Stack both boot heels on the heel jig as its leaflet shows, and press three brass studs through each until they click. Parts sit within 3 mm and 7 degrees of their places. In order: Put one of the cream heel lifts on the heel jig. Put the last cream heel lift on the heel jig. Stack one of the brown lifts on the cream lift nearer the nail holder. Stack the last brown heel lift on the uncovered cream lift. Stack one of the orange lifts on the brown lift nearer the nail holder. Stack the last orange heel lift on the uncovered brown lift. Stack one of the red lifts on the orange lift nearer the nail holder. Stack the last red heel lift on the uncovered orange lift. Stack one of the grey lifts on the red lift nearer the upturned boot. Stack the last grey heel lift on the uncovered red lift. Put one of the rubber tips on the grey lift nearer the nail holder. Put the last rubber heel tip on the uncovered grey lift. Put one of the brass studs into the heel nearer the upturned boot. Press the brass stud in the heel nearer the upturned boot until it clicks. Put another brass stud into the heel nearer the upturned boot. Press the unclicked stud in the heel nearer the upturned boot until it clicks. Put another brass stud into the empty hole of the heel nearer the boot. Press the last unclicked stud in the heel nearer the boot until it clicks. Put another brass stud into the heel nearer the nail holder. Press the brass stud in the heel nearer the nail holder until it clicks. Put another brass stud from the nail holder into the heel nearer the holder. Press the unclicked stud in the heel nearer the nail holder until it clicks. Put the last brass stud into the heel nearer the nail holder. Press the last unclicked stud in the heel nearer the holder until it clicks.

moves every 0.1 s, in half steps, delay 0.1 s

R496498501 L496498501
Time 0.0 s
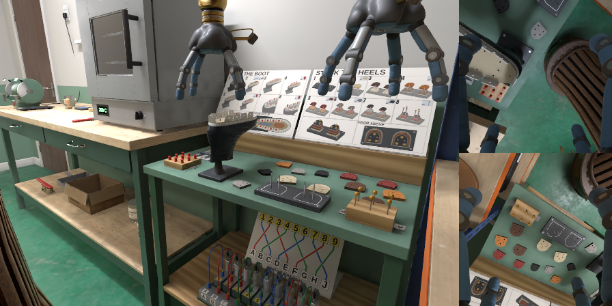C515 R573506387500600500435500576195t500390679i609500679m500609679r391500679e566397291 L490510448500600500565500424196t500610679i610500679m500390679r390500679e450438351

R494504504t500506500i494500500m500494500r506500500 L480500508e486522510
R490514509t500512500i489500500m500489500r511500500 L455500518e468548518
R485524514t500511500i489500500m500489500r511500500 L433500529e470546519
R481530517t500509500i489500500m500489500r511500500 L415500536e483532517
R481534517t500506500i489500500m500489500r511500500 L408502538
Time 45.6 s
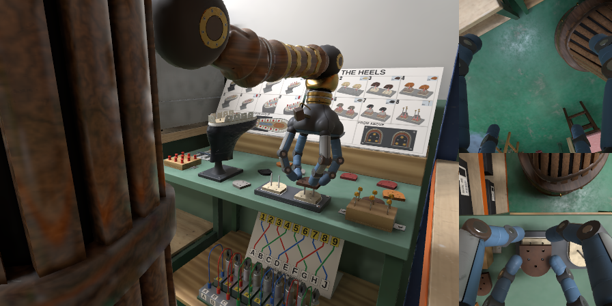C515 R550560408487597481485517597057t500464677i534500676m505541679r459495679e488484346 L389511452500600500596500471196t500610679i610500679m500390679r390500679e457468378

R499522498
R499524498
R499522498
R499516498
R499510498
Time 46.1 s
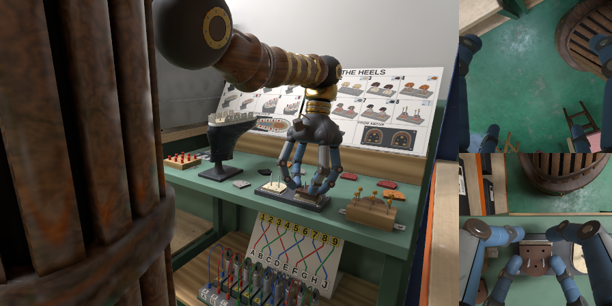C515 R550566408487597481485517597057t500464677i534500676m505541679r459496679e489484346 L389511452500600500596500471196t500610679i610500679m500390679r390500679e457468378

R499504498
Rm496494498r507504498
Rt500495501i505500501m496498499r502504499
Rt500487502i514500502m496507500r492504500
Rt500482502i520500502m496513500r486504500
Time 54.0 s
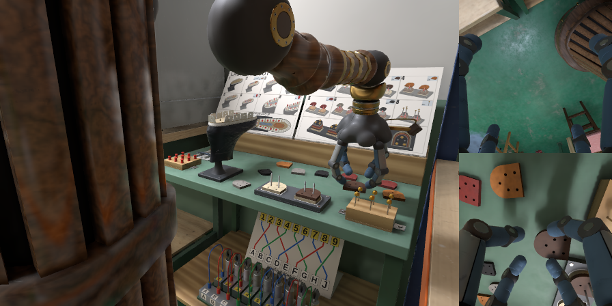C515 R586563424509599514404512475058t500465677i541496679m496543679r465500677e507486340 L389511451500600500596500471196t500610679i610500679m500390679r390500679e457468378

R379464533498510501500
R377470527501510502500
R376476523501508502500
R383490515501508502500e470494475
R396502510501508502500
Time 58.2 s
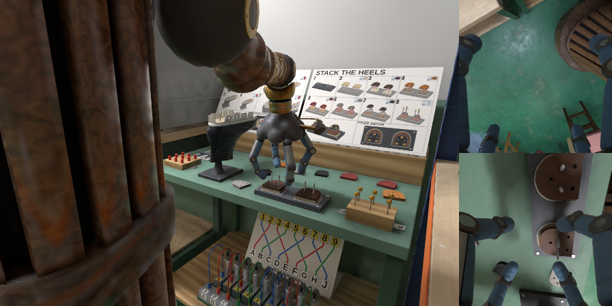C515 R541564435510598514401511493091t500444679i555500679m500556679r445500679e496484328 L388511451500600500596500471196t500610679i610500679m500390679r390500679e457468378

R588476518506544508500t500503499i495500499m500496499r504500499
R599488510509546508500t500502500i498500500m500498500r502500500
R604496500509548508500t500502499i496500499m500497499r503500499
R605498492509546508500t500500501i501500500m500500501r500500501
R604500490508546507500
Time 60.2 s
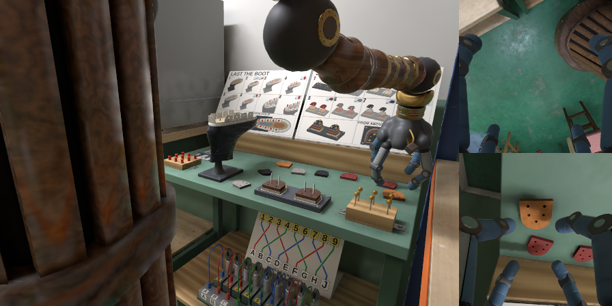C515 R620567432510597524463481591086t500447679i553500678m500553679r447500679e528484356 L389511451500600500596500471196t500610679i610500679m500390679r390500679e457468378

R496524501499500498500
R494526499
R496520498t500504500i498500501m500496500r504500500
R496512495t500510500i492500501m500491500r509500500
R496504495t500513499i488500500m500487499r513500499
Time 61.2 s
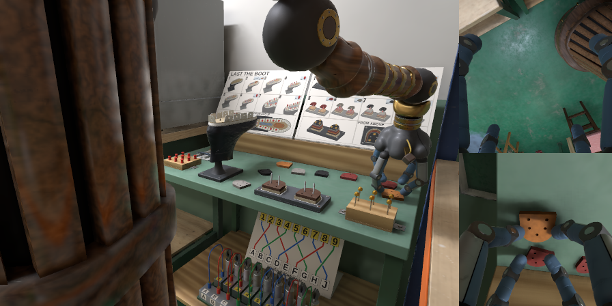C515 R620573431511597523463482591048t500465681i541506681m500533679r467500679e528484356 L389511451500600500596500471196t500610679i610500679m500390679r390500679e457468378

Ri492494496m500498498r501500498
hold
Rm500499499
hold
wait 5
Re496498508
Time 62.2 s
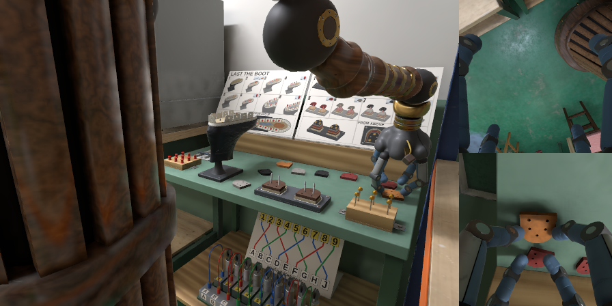C515 R620573431511597523463482591047t500464679i541506680m500531677r469500677e528484356 L389511451500600500596500471196t500610679i610500679m500390679r390500679e457468378

hold
R493494501
R488482497500502500500
R469468493500504500500
R435458487500506500500
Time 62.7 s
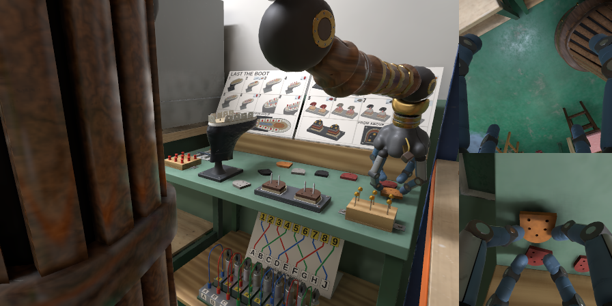C515 R618571430511597523464482591047t500464679i541506679m500531677r469500677e526484356 L389511452500600500596500471196t500610679i610500679m500390679r390500679e457468378

R402458482500508500500
R387462479500508500500
R383468477500510500500e434500422
R383472477500510500500
R387474479500508500500
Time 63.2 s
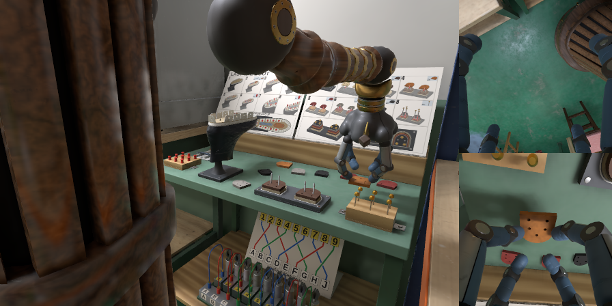C515 R591561425514597522471483594048t500463679i541506679m500531677r469500677e509486339 L388511451500600500596500471196t500610679i610500679m500390679r390500679e457468378

R398476480501508502500
R404478481501508502500
R407484481500508500500e469486443
R411492483498506501500e480484442
R439500487500504503500e491488462
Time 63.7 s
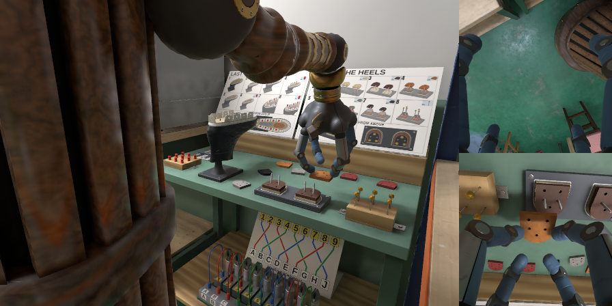C515 R564555420516597521479483596048t500463679i541506679m500531677r469500677e495482320 L389511451500600500596500471196t500610679i610500679m500390679r390500679e457468378

R472508494501502502500
R492508499
hold
R499500498
hold
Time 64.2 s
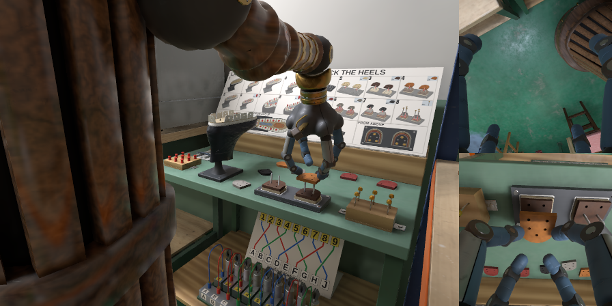C515 R558556419515597521481482596048t500463679i541506679m500531677r469500677e494480315 L389511452500600500596500471196t500610679i610500679m500390679r390500679e457468378

hold
R499500496499498498500
R499502496499498496500
R498504497
R498506497
R499508498
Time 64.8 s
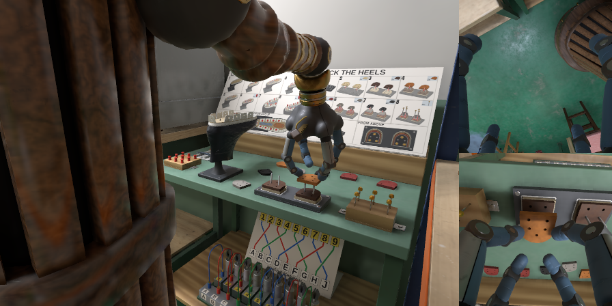C515 R558557418517596520479483596048t500463679i541506679m500531677r469500677e494480314 L389511451500600500596500471196t500610679i610500679m500390679r390500679e457468378

R499508498
R499512498
R499516498
R499520498
R498522497
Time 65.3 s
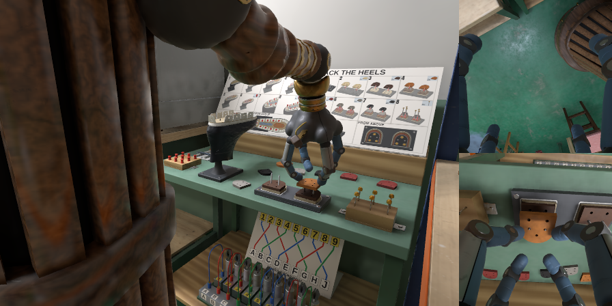C515 R558561418517596520479483596048t500463679i541506679m500531677r469500677e494480314 L389511452500600500596500471196t500610679i610500679m500390679r390500679e457468378

R498518497
R499514498
hold
R499500498i493496498
Rt500501498i496496498m500504500r496500500
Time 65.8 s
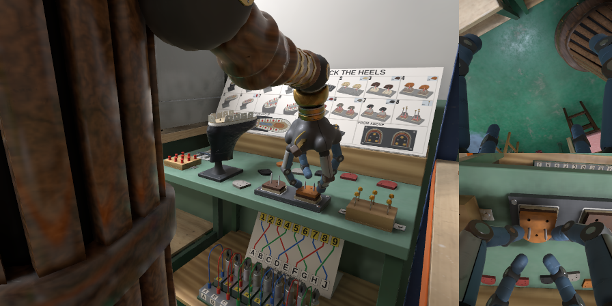C515 R558565418517596520479483596048t500463679i540506679m500531677r469500677e494480315 L389511451500600500596500471196t500610679i610500679m500390679r390500679e457468378

Rt500492499i504496499m500513501r487500501
Rt500485500i511496500m500520502r480500502
Rt500485501i513496500m500518502r482500502
Ri510496500
Rr495500500
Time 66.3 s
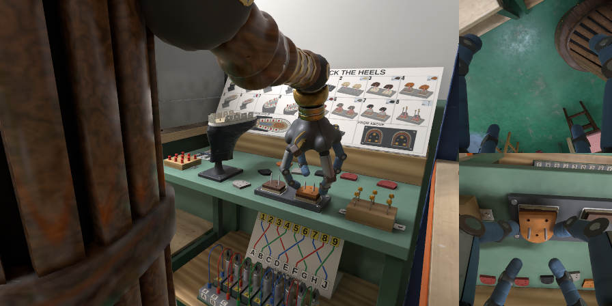C515 R558565418517596520479483596078t500450679i549502679m500548678r452500679e494480315 L389511451500600500596500471196t500610679i610500679m500390679r390500679e457468378

Ri501499500
hold
hold
R500488503499498498500
R501476514497498500500
R504470545491496505500
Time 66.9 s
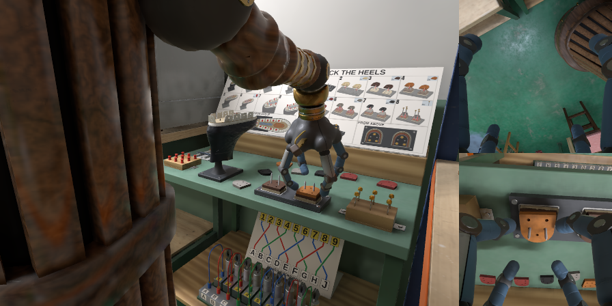C515 R558564418517596520479484596085t500447679i553500679m500552679r447500679e495481315 L389511451500600500596500471196t500610679i610500679m500390679r390500679e457468378

R503474576486494508500t500497500i502500500m500503500r498500500
R496486602483496511500i503500500m500504500r497500500
R487498617480496513500
R481502619481496515500
R477504614483498513500
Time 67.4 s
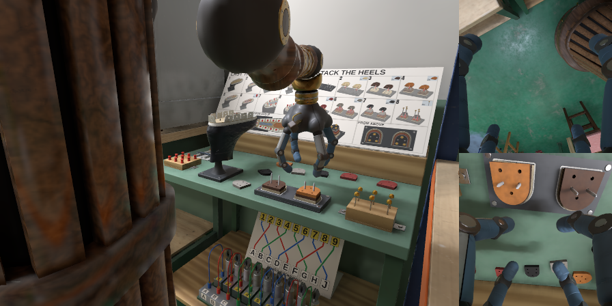C515 R557560440509599508476495597091t500444679i555500679m500556679r445500679e508486340 L389511452500600500596500471196t500610679i610500679m500390679r390500679e457468378

R478506608484498512500
R480506604486496511500
R482506600486496511500
R481508593487498510500
R483510586490498510500
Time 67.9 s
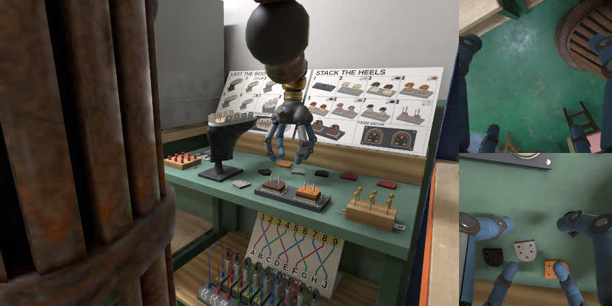C515 R551563470498600491473508596092t500444679i556500679m500556679r444500679e523480377 L389511451500600500596500471196t500610679i610500679m500390679r390500679e457468378

R486514567493498508500
R492514539496500505500
R495512514
R498504501
hold
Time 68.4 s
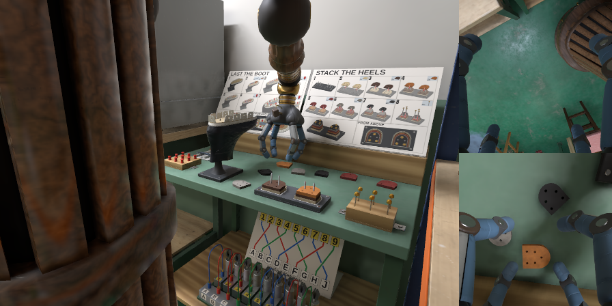C515 R549567485492598484472513595092t500444679i556500679m500556679r444500679e529470399 L389511452500600500596500471196t500610679i610500679m500390679r390500679e457468378

hold
hold
R499512498
R499526498
R499526498
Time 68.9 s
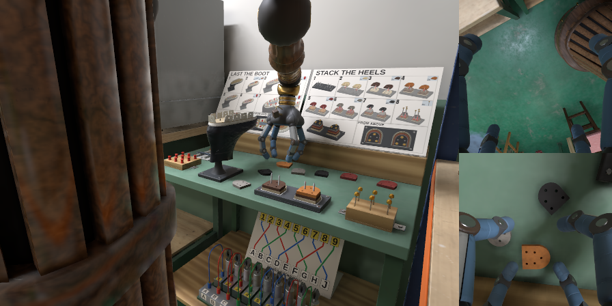C515 R549569485492598485472512595092t500444679i556500679m500556679r444500679e529470399 L389511451500600500596500471196t500610679i610500679m500390679r390500679e457468378

R499520498t500503500i497500500m500497500r503500500
R500510500t500509500i492500500m500492500r508500500
R500502503t500513500i488500500m500488500r512500500
R501498504t500513500i488500500m500488500r512500500
R502500503t500513500i488500500m500488500r512500500
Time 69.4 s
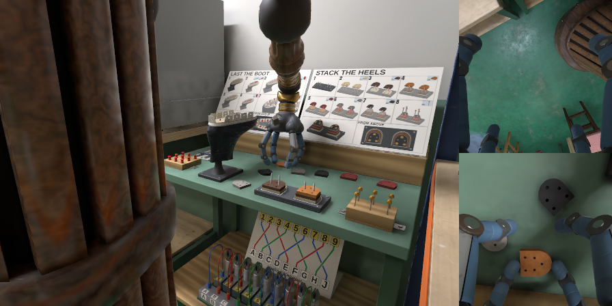C515 R549574486492598485472513595078t500452679i549500679m500550679r451500679e530468401 L389511451500600500596500471196t500610679i610500679m500390679r390500679e457468378

Rt500513500i488500500m499487500r513501500
Rt500506500i488500500m498486500r514502500
Rt500505500i495500500m497498499r501503499
Rt500502499m496494497r506504497
Rt500505498i497500498m495490496r510505496
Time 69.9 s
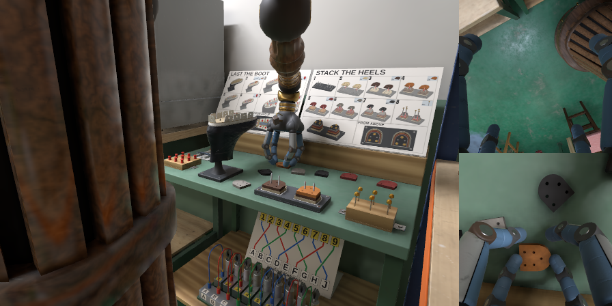C515 R549573487492599485472512595054t500468679i533500679m505541681r459495681e530468402 L389511451500600500596500471196t500610679i610500679m500390679r390500679e457468378

Ri496500497m496488496r512504496
Ri496500498
hold
R496494495
R495482491500504500500m494490497r510506497
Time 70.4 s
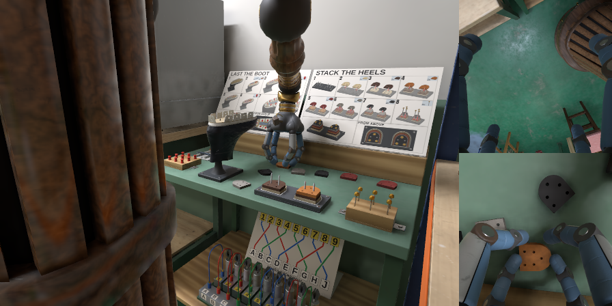C515 R549574487492599485472512595048t500472677i529500677m506540679r460494679e530468402 L389511452500600500596500471196t500610679i610500679m500390679r390500679e457468378

R495472481502512499500
R490468457503528498500
R482466438503542498500
R475470426503554498500
R473476422503560498500
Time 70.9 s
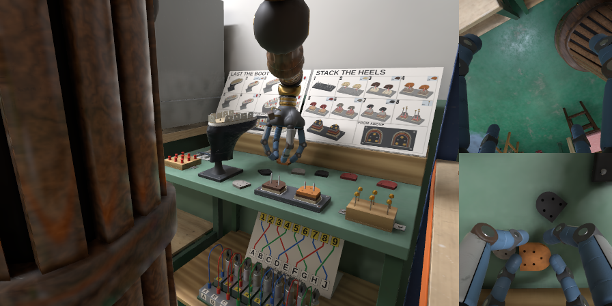C515 R547567479491599489491510599048t500473677i529500677m506540680r460494680e526476387 L389511452500600500596500471196t500610679i610500679m500390679r390500679e457468378

R471480424502564499500
R469480428502566499500
R467480432500566500500
R469480433500566500500
R470480435500566503500
